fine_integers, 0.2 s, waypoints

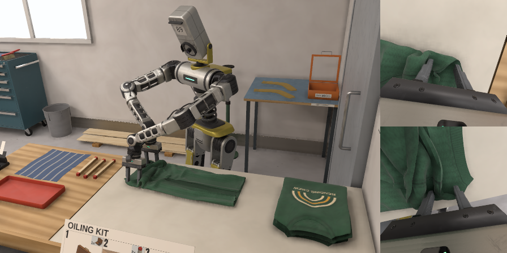R 365 -39 817, 1 1 -100, 49 -87 -1, 48. L 535 56 818, 23 14 -96, 49 -87 -1, 51. Base. Camera 1163 1372 1729, -55 -73 -40, -79 62 -4
36514,-3945,81711,-30268,-7977,-241,4799,53545,5621,81815,-29373,-7720,-4035,5115,0,0,0

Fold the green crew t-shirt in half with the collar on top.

36830,-4485,81511,-30385,-8009,-273,6099,53708,5237,81513,-29404,-7743,-4149,5815,2,-2,0
